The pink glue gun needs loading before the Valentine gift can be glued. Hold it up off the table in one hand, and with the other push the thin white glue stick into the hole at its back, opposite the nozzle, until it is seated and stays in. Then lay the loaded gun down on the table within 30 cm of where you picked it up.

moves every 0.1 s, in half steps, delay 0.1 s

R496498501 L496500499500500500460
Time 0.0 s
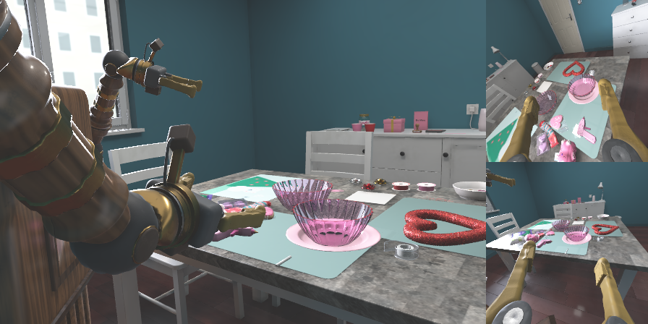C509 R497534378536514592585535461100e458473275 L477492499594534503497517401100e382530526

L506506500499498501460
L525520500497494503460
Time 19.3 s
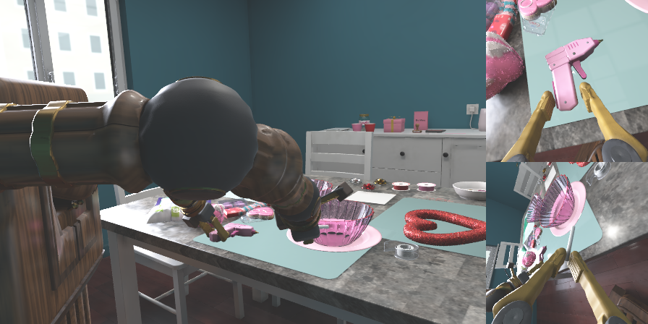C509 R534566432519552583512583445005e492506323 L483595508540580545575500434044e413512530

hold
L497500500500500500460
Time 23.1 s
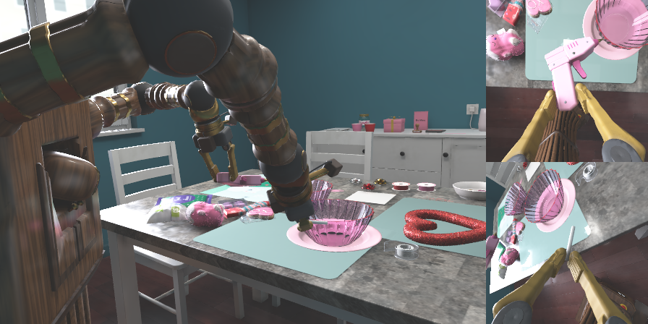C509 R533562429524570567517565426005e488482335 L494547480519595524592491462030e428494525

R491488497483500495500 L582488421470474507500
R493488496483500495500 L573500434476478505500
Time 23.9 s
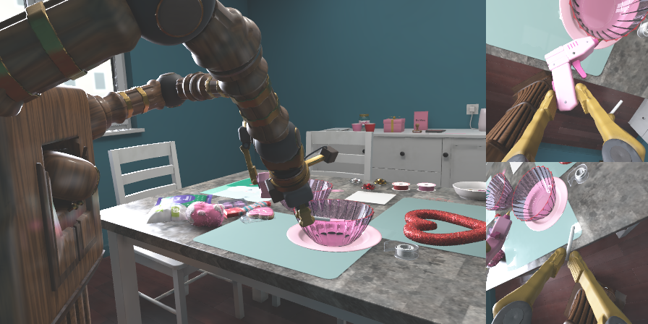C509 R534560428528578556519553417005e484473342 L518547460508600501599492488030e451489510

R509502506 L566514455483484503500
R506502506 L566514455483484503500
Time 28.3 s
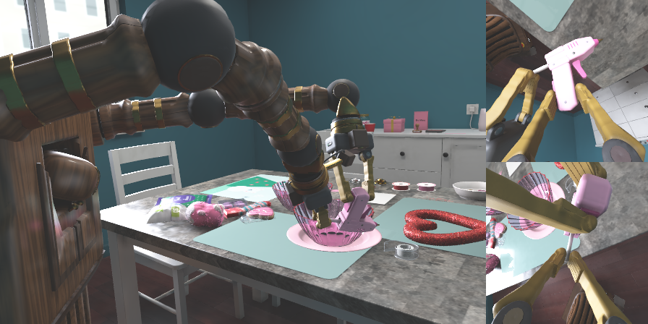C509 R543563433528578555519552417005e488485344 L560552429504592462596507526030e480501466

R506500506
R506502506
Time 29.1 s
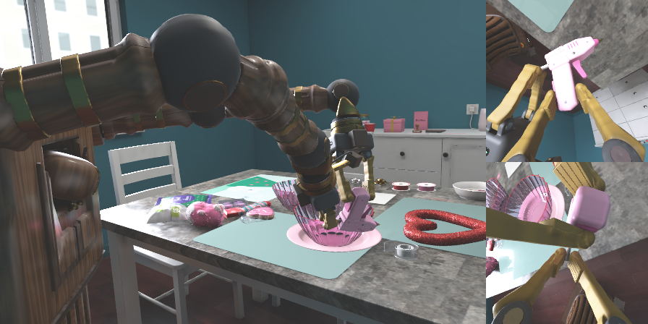C509 R547564434528579555519552417005e489490345 L560552430504592462596507527030e480501466

hold
R499498501
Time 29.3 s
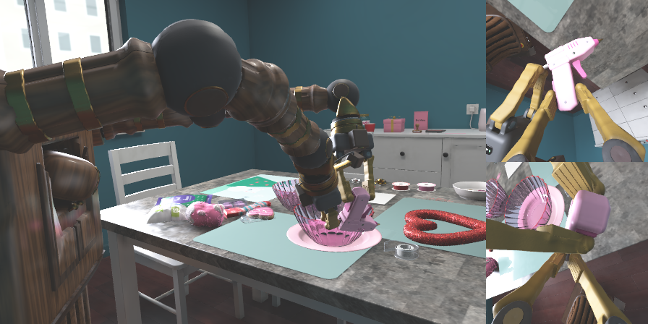C509 R548564435528578555519552417005e489491346 L560552430504592462596506527030e480501466

hold
hold
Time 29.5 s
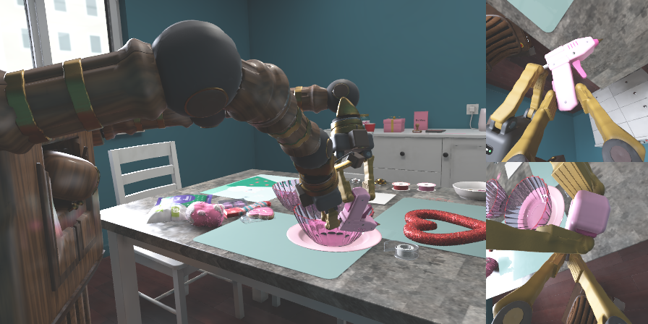C509 R548564435528578555520552417005e489491346 L561552430505592462596506527030e480501466

hold
R493496499 L469498489
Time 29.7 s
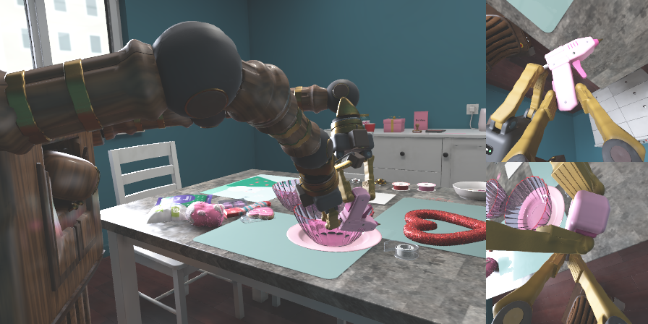C509 R548564435528578555520552417005e489491346 L561552430505592462596506527030e480501466

hold
hold
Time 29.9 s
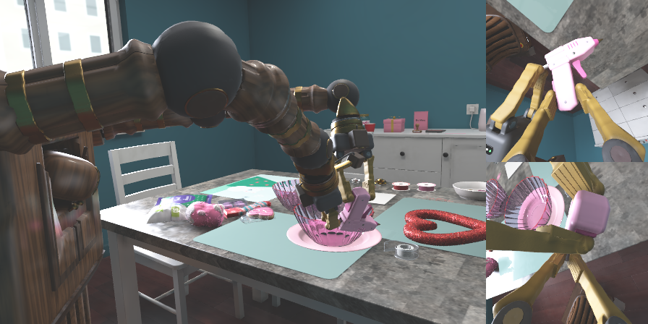C509 R548564435528578555519552417005e489491346 L560552430505592462596506527030e480501466

hold
L470498490
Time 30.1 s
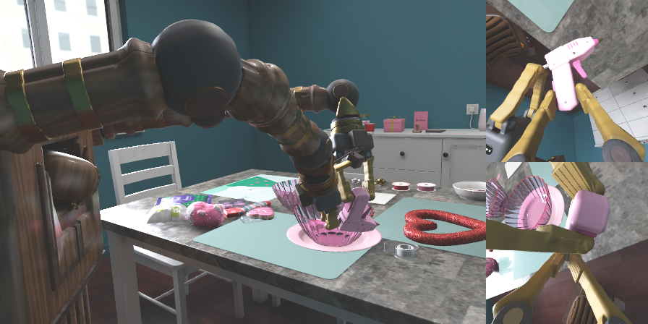C509 R548564435528578555519552417005e489491346 L560552430504592462596506527030e480501466

R496496501501500499512
hold
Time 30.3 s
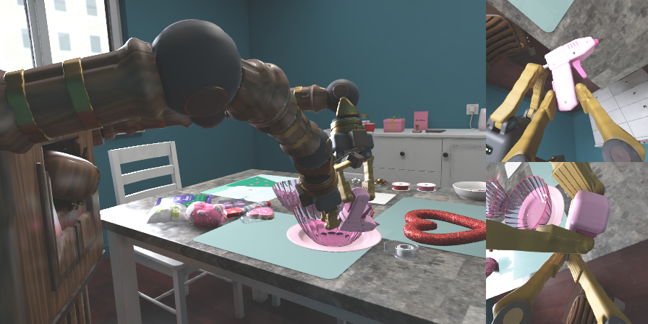C509 R548564435528578555519552417005e489491346 L560552430504592462596507527030e480501466

hold
R492496500499500499500
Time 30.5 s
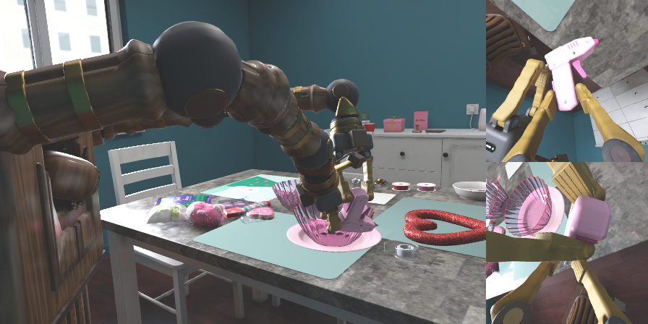C509 R548564435528578556519552417018e489491346 L560552429503592462596508527030e480501466

R490492496
R483478486
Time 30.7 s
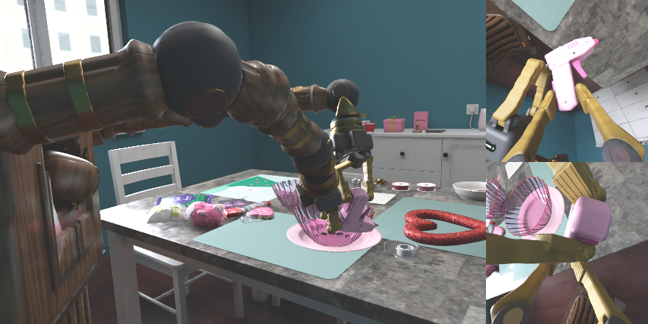C509 R548564435528578555519552417018e489491346 L559552429503592462596508526030e480501466

R476464471
R468454452494500492500
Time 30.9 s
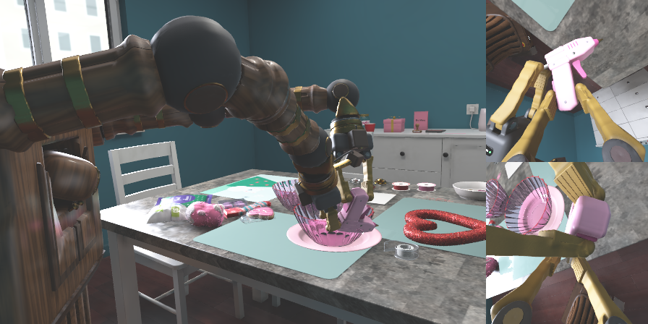C509 R547563434528578555519552417018e489490345 L559552429503592462596508526030e480501466

R465454447491498489500
R473466459490498490500e498484473
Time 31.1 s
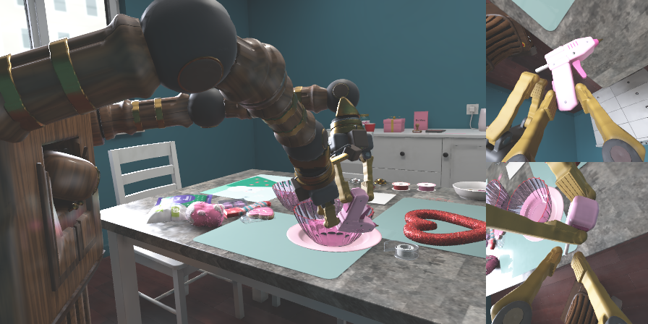C509 R545559429530579554520550416018e488485342 L559552429503592462596508526030e480501466

Re510524479
R490492487496498496512 L477500500501502499500
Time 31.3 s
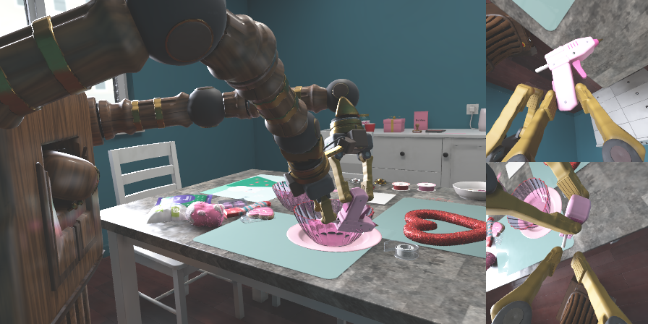C509 R543557426531579552522547415018e486479340 L559552429503592462596508526030e480501466

R488492478491496492500 L469502503506508497500
R483486463489494486500e501500484 L462500516508510494500
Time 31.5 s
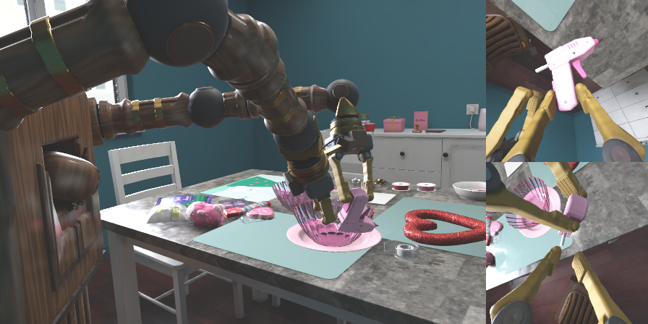C509 R543557425532579552523546414028e486479338 L559552429503592462596507526030e480501466

R480480449483492480500e494482483 L454500530511512494500
R475480437478492476500e486466486 L441502546518518493500
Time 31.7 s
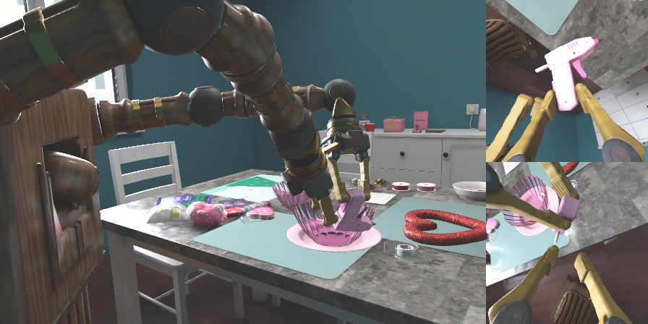C509 R542555422534580550526542413030e486476337 L558552431504593464597505525030e479501470

R474478427474490472500 L426504559524524493500
R471476418471490469500 L412506570530530490500
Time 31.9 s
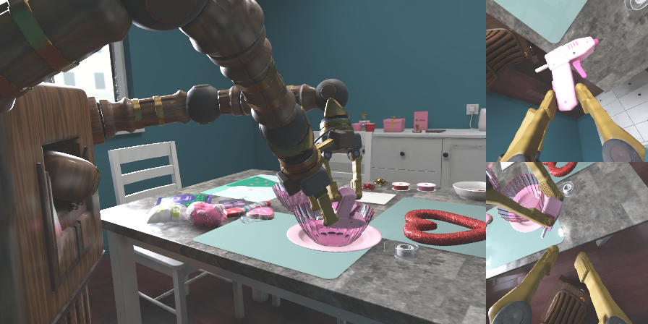C509 R541554417538580546531535412030e483471335 L554553435505595469598502521030e477499476

R468476416468488469500 L406506582532532490500
R471478416468490469500 L409506587534532491500
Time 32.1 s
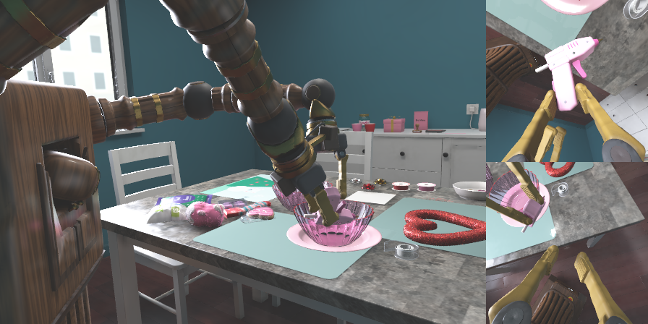C509 R539552410544580541537525410030e479464335 L547553441505597476599497512030e473497485

R472480420470490471500 L409508590534532491500
R478482431477492475500 L408508589534532491500
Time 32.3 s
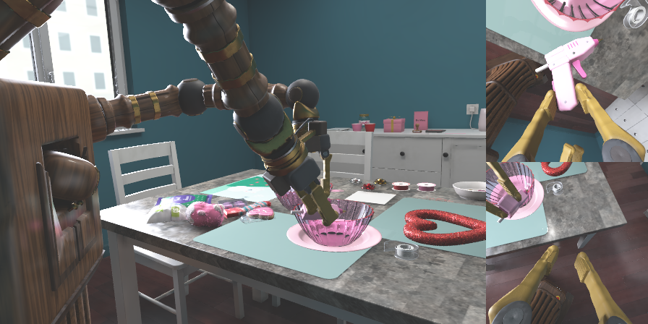C509 R537550403550579535541514410030e474457336 L540554448507599485600494503030e468495493

R482486446483494480500 L408506589535532490500
R488492466489496489500 L408506589535532490500
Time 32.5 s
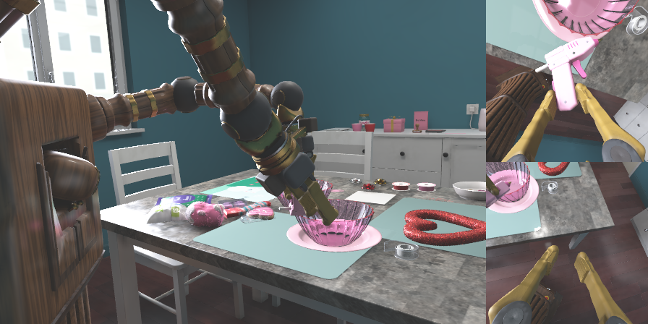C509 R536548398555577531544505410030e471454333 L533555456509599494599491493030e463493500

L411506589537532491500
L409506590537532491500
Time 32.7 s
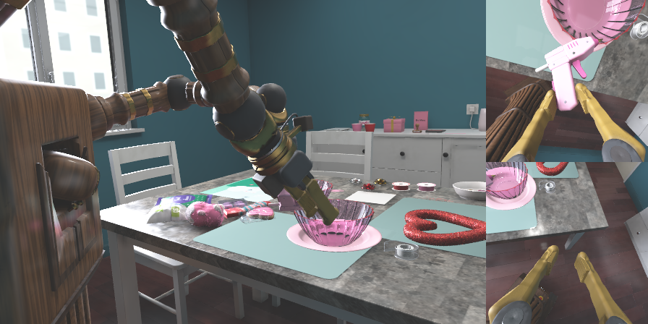C509 R536547395557577530545501411030e471453331 L525556463512599503598488483030e457491506

L409504590537532491500
L411504589535532490500e437516550
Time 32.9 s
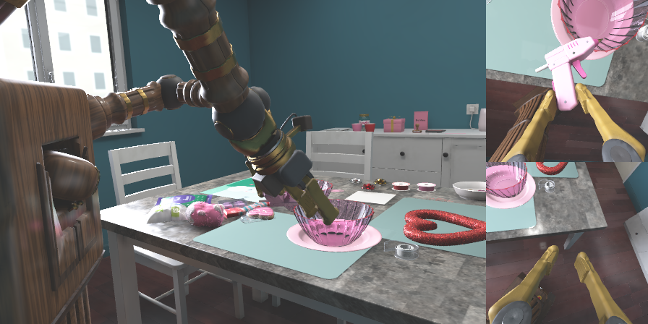C509 R536547395557577529546500411030e470453331 L518556470516598511595488473030e451491511

L411506589534532491500
L411512589534532491500
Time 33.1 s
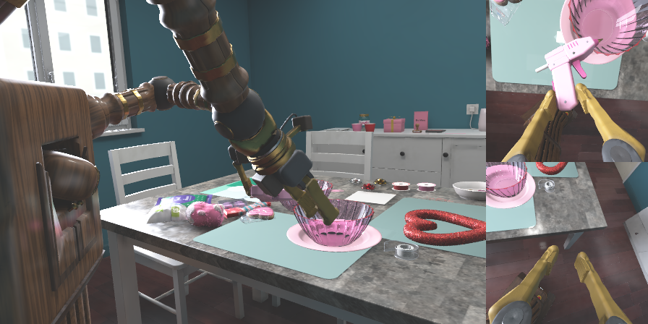C509 R536547395557577529546500411030e470453331 L511557477520596519592488463030e444491516

L413518586535530492500
L420532579534528491500
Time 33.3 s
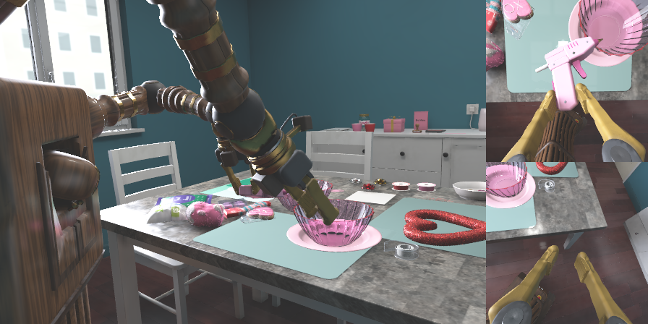C509 R536547395557577529546500411030e470453331 L504558484525593526588489454030e436493521

L429548570531526491500
L443564556527522493500
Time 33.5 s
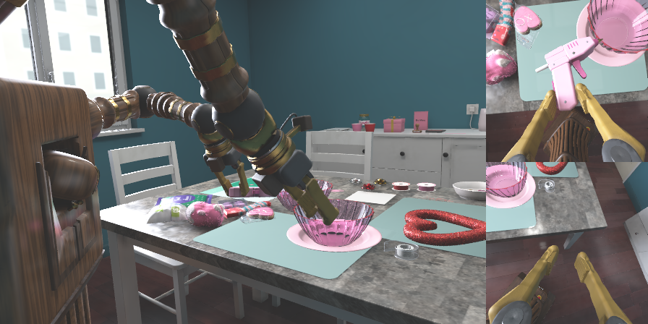C509 R535547395557577529546500411030e470453331 L498561491530590532584492446030e428496525

L454576542521520495500
L465582530518516496500
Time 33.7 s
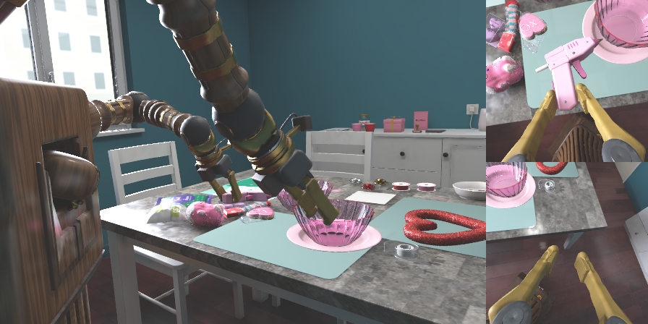C509 R535547395557577529546500411030e470453331 L494566495534587537580494440030e422500528

L472586526516514496500
L475588523513512496500
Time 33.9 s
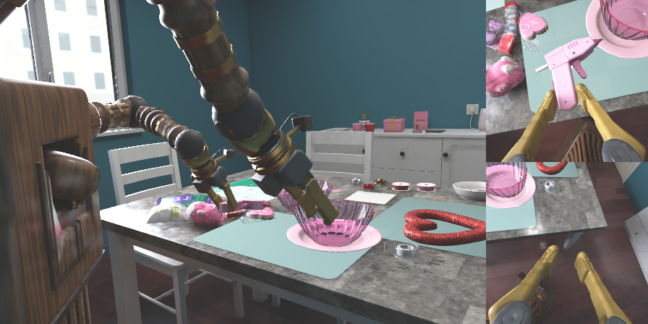C509 R536547395557577529546500411030e470453331 L491573498537584539577496436030e419503529

L478588520510512496500
L479584519510510496500
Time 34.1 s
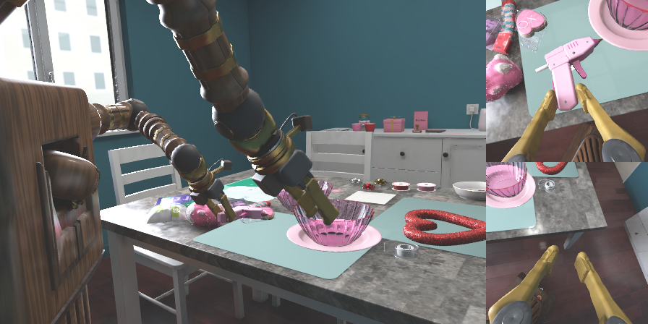C509 R536547395557577529546500411030e470453331 L490581499539582541575498434030e419506529

L480576514510510496500
L485560510
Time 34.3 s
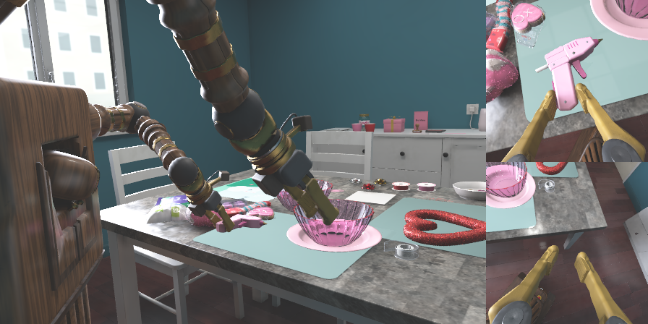C509 R536547395557577529546500411030e470453331 L488588501541581542573499431030e419508529

L490544504
hold
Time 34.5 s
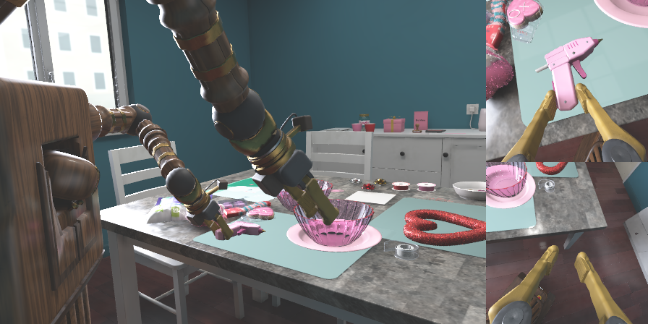C509 R536547395557577529546500411030e470453331 L487593502542580543571500430030e420509529

L496510501
hold
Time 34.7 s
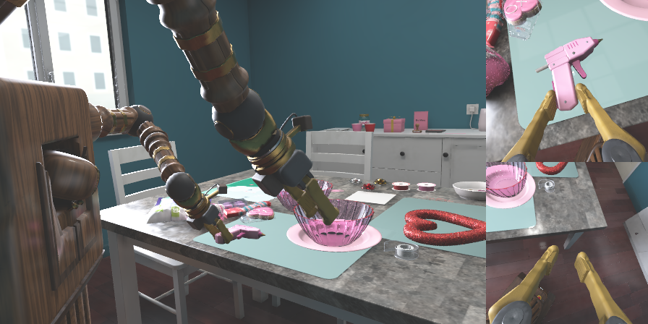C509 R536547395557577529546500411030e470453331 L487595502543580543571500430030e421510528

hold
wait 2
R491502497
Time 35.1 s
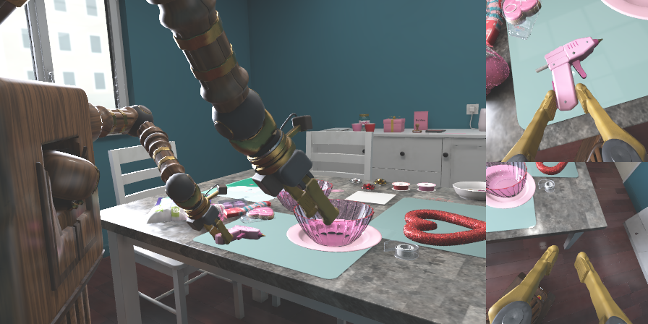C509 R536547395557577529546500411030e470453331 L487595502543580543571500430030e422510528

R493504496
R493504496
R493504496
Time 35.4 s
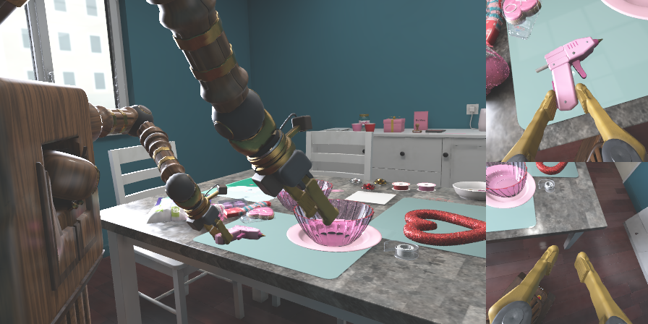C509 R535547395557577529546500411030e470453331 L487595502543580543571500430030e422510528

hold
hold
